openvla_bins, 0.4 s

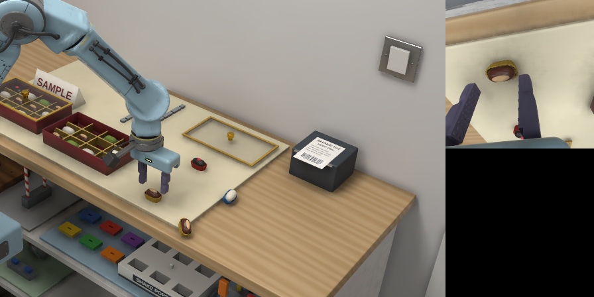R -169 65 1583, -8 84 53, -83 -35 43, 48. Camera 1850, 8 -84 -54

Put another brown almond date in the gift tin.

129 142 135 128 127 127 141
